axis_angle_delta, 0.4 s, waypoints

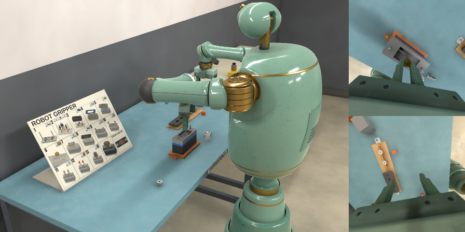R 445 -304 182, 1 -1 -100, -100 -2 -1, 66. L 382 11 118, 1 0 -100, 41 -91 0, 18. Base. Camera -373 1303 845, 49 -77 -41, -85 -53 -2

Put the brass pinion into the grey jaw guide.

right position: 0.0 0.0 0.0
left position: 0.0 0.0 -1.7; rotation: 0.18 0.38 -0.91 0.3; gripper: 0.8
